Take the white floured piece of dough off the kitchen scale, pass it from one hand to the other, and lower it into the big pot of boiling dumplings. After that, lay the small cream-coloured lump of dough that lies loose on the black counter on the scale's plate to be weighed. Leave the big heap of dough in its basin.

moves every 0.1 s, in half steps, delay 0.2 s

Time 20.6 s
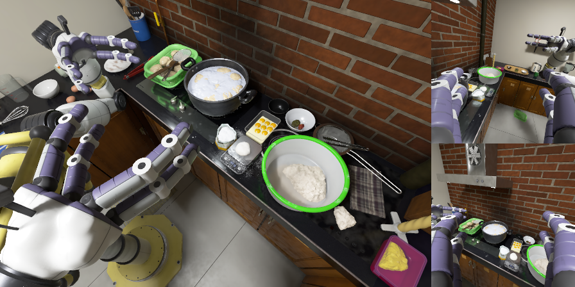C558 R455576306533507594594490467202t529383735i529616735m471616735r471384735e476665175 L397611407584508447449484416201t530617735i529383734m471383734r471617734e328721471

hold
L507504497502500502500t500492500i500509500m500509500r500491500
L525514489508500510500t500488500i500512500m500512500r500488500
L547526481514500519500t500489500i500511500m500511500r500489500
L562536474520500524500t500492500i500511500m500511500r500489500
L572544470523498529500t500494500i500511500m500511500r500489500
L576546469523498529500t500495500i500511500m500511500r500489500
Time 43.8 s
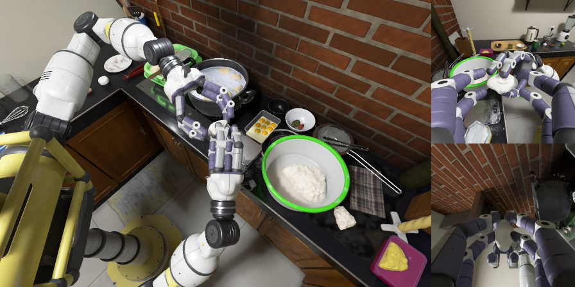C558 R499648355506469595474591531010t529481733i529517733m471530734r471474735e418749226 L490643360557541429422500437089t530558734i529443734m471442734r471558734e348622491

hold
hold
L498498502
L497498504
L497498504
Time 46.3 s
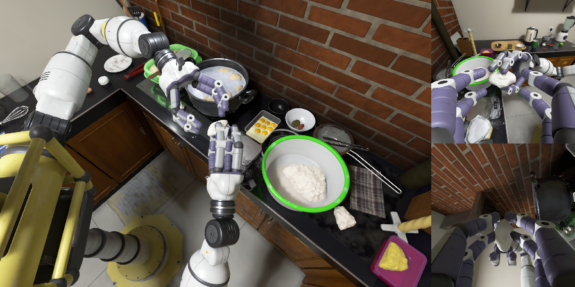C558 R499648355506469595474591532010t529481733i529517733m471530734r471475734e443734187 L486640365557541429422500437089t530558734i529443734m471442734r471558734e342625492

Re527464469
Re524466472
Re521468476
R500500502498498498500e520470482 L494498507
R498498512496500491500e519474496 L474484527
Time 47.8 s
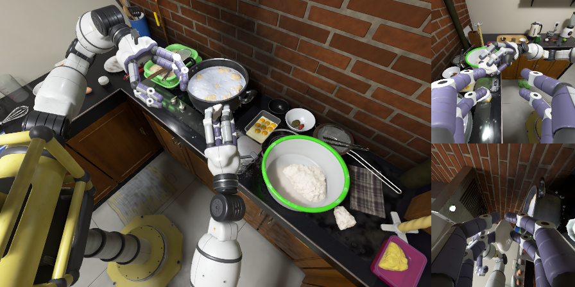C558 R495646375495484599522596516010t529481733i529517733m471530734r471475734e463707189 L449628391563547438430500429089t530558734i529443734m471442734r471558734e313653493

R492492549486504467500 L404484540506494509500
R491494553485502464500 L410486539508494510500
R491492553485504464500 L421486535506494509500
R490494551486504467500 L437490528504496509500e491506496
R492494549487504465500 L453492521505498507500
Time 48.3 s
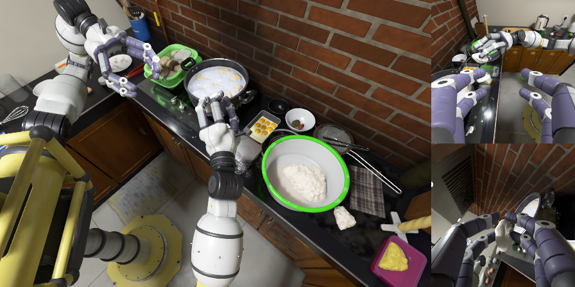C558 R492645390494498600554584505010t529481733i529517733m471530734r471475734e470691198 L423625403566554447437501422089t530558734i529443734m471442734r471558734e303667490

R490494551487502465500 L476496509
R492494551486502467500 L495498503501502504500
R492494551486504467500 L502500500
R492492551487504465500
R487492553487504465500
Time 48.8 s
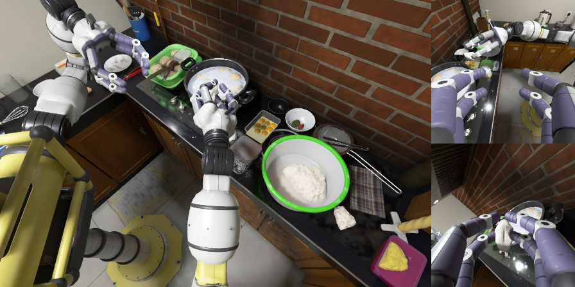C558 R490645405497511599579562495010t529481733i529517733m471530734r471475734e474673209 L414623406565557449439500421089t530558734i529443734m471442734r471558734e301670489

R489494553487504465500
R490494551486504467500
R490494551486504467500
R487496554487504465500
R488506557486504467500
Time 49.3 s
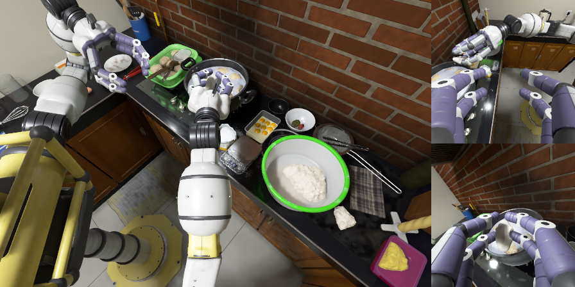C558 R487643419505522597594531488010t529481733i529517733m471530734r471475734e474655222 L414623406564557449438500421089t530558734i529443734m471442734r471558734e302669490

R490530559484502470500
R495552556482502476500
R498564549485502485500
R501566537489502494500
R501560525492502500500
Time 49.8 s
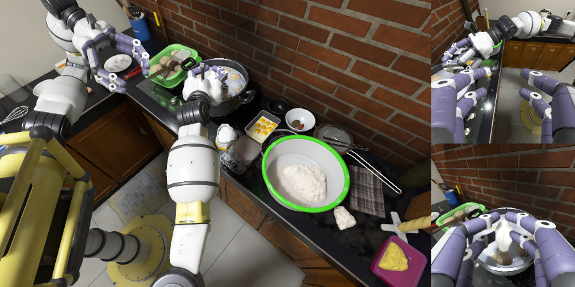C558 R485654435513534593599501485010t529481733i529517733m471529734r471475734e468642241 L414623406564557449438500421089t530558734i529443734m471442734r471558734e302669490

R502554519492502500500
R501542515494502501500e490490518 Le498502500
R500530510496502501500e493488513
R501514504e496496507
R502506500e498496500
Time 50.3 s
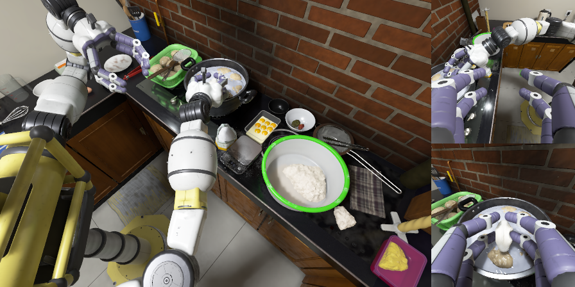C558 R486667441514540591599500484010t529481733i529517733m471529734r471475734e465643247 L414623406564557449438500421089t530558734i529443734m471442734r471558734e302669490

Le498502500
Re500498498
hold
hold
hold
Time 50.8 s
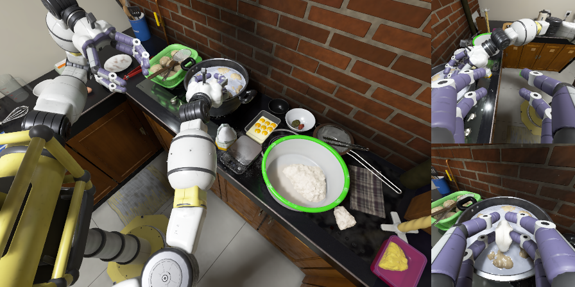C558 R486667441515540590599500484010t529481733i529517733m471529734r471475734e465642247 L414623406564557449438500421089t530558734i529443734m471442734r471558734e301669490

hold
hold
hold
R500500500t500493501i500507501m500502500r500496500
Rt500479502i500523502m500513501r500484501
